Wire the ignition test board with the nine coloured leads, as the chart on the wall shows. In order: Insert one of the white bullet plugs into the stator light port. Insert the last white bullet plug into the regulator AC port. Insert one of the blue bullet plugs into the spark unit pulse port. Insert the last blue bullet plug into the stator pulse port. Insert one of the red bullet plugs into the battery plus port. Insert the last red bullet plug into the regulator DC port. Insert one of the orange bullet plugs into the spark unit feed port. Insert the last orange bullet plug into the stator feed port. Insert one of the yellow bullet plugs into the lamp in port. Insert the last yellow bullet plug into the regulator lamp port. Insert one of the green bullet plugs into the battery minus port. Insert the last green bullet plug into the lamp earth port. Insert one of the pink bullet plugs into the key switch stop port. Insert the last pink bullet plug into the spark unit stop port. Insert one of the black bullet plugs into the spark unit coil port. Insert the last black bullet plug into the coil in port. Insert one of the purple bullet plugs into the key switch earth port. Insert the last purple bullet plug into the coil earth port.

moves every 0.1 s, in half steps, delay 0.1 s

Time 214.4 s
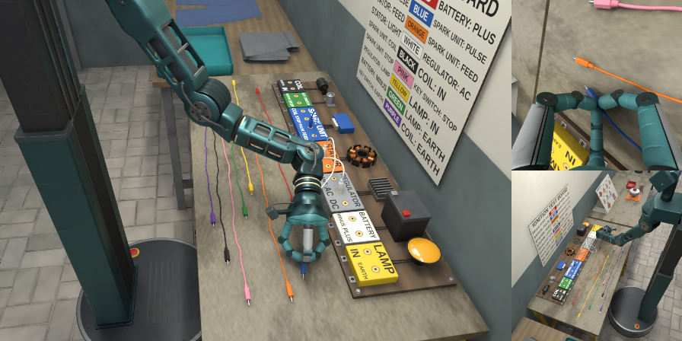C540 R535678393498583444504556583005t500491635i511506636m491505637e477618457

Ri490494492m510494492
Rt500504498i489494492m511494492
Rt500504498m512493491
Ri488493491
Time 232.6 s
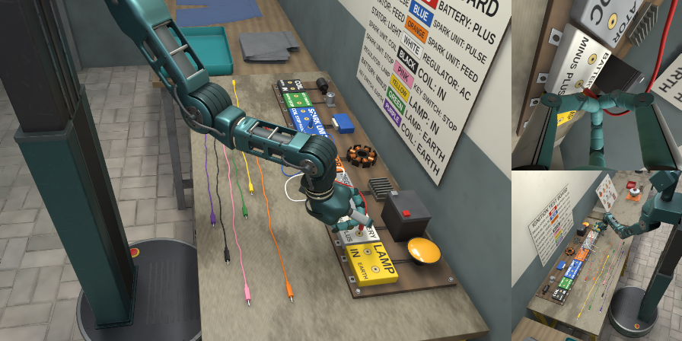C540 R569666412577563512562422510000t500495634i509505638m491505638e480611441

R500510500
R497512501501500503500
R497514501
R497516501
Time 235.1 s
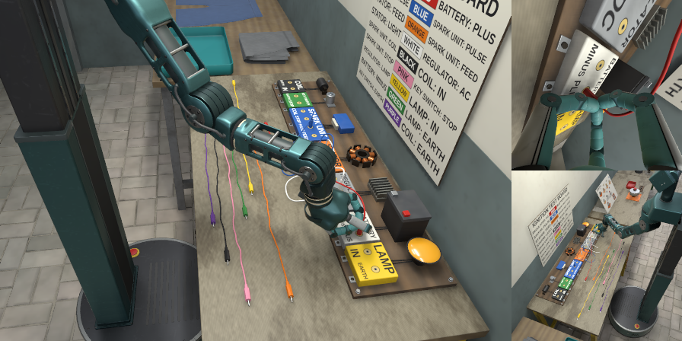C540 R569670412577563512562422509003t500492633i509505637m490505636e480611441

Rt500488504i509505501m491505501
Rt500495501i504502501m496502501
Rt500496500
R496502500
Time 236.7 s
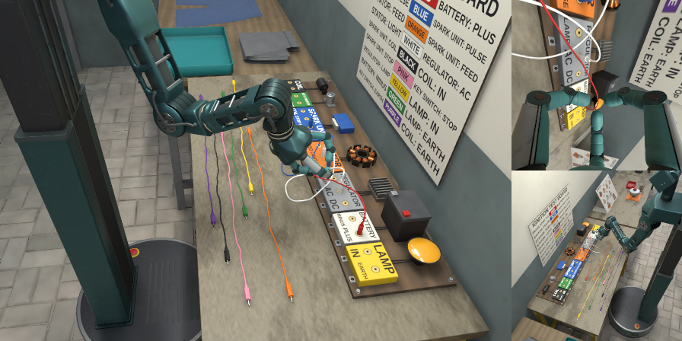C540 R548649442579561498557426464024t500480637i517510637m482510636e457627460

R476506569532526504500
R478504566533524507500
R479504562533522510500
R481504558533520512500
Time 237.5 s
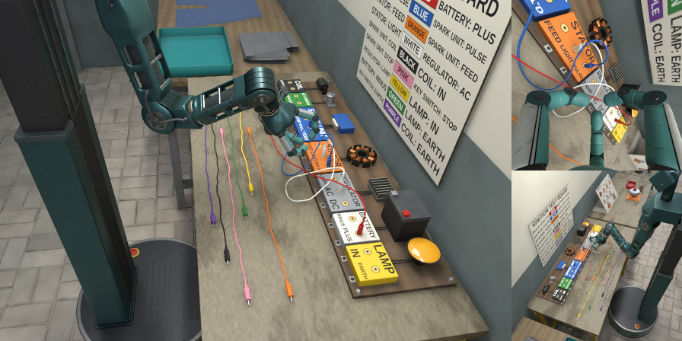C540 R539651467568573504547461421024t500480637i517510637m482510636e450629466

R483502550531514522500
R484502548530512524500
R483502550529510526500
R483502550528510528500
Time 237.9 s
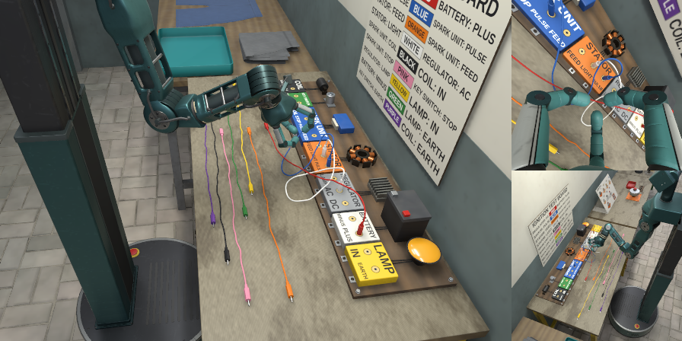C540 R535651478556582515544486411024t500480637i517510637m482510636e452629466

R483502550525508528500
R484502553524506530500
R483504555522504533500
R483504555521502535500
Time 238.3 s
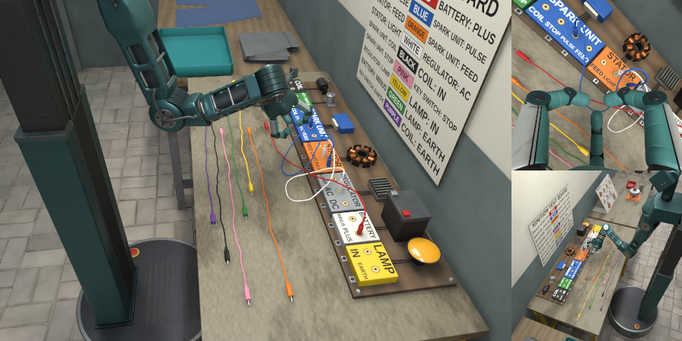C540 R531652489538588527539511409024t500480637i517510637m482510636e456628467

R482506556519498536500
R480508560517494535500
R477510565514492536500
R474516570514490536500
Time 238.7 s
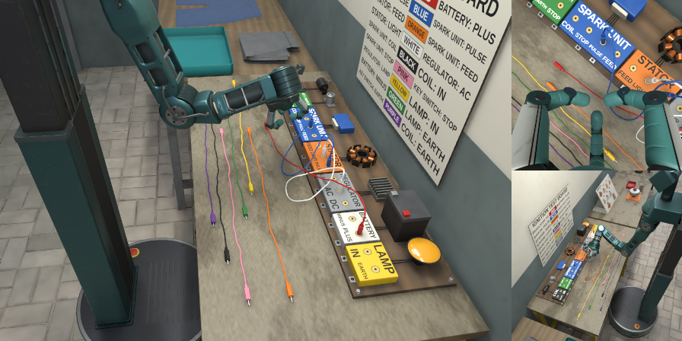C540 R526654502514591538536531412024t500480637i517510637m482510636e462626468

R474526577515494534500
R473540579517500535500
R474554573517510531500
R479564562518518524500
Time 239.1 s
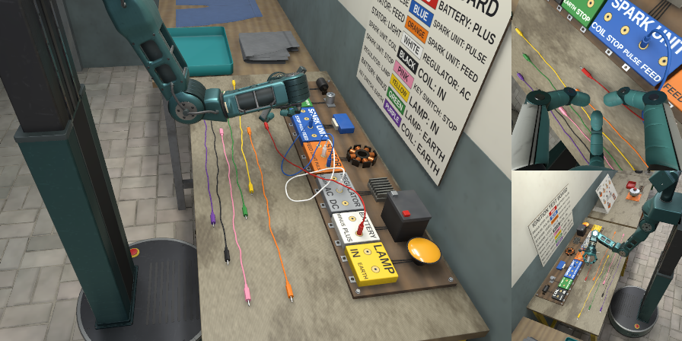C540 R521661518492587548527549417024t500480637i517510637m482510636e464625472

R484570544513516514500
R490564529507512508500
R494542515
hold
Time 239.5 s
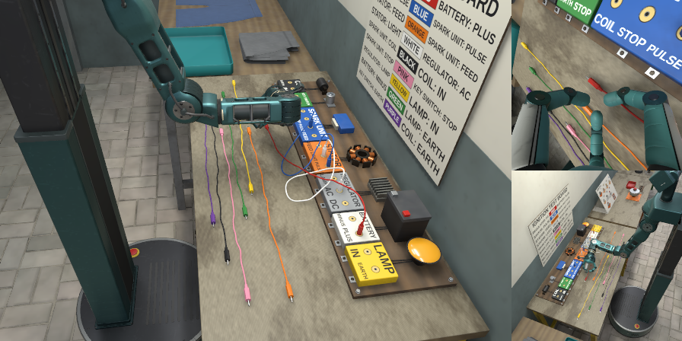C540 R518673525489583554515555418024t500480637i517510637m482510636e462626473

hold
hold
hold
R500512512
R497528526503502499500
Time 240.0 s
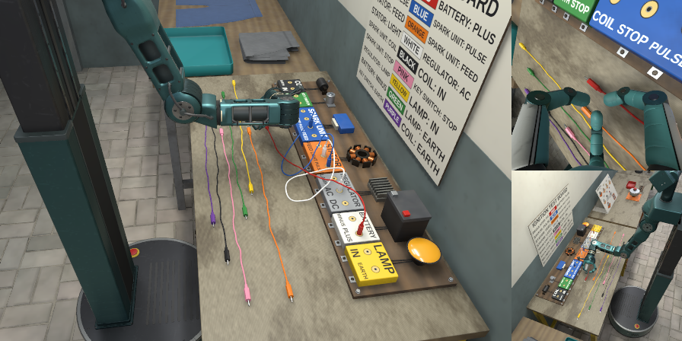C540 R518674526490583554515555418024t500480637i517510637m482510636e462626473

R494538531
R494540527
R497536517
R499528511
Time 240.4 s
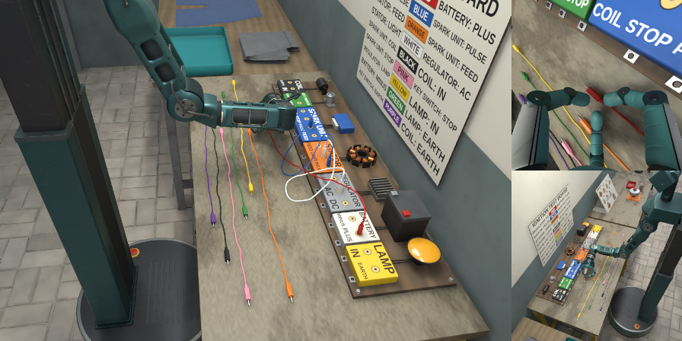C540 R517682531490583555515556419024t500480637i517510637m482510636e463626475

R500516504
hold
hold
Rt500503500i498499500m502499500
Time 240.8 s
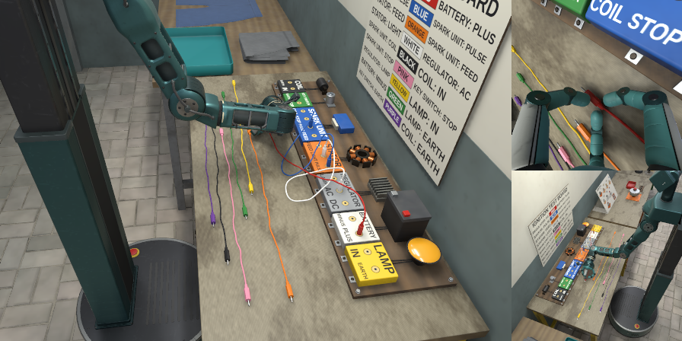C540 R517683532490583555515556419023t500480637i517510636m483510636e463625475

Rt500505500i496498500m504498500
hold
Rt500504500i496498500m504498501
Rt500504500i496498500m504498501
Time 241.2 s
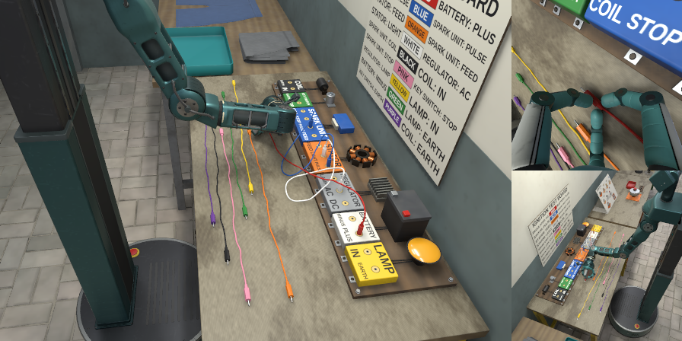C540 R517684532490583555515556419015t500485637i514508636m486508636e463625475

Rt500504500i496498500m504498500
Rt500504500i496498500m504498500
Rt500499500i496498500m504497500
Rt500499500i499500500m501500500
Rt500503497i496497496m505497496
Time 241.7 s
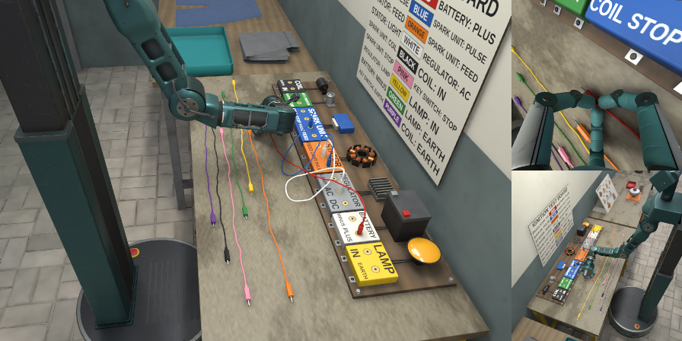C540 R517684532490583556515556419008t500487637i510506637m490506637e463625475

R500502500
R500494500t500505498i494497496m506497496
R500486500i493496495m507496495
R500476500
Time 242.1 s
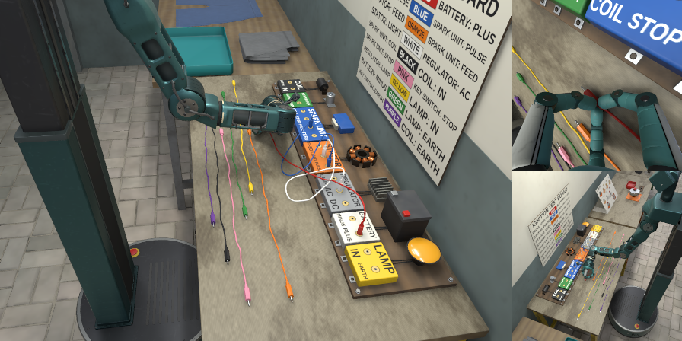C540 R517683532490583555515556419005t500491635i510506637m490506637e463626475

R500472500i492496494m508496494
R500468500t500502499i491495493m509495493
R500470500i490495493m510495493
R500480500t500503499i489495492m510495492
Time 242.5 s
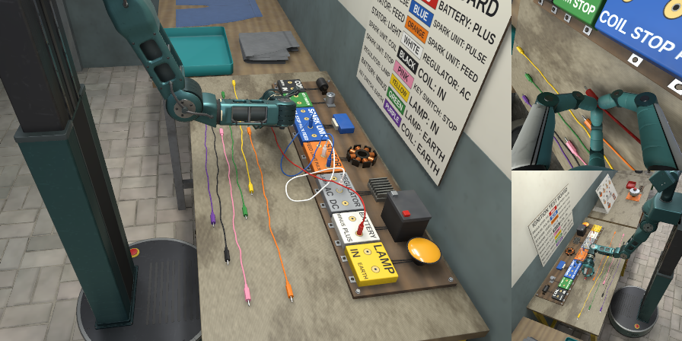C540 R517677532491583555515556419005t500491635i510506637m490506637e461626475

R500492500t500505497m511494492
Rt500506496i488493491m511493491
Ri488493490m512493490
Rt500505497i487493490m512493490
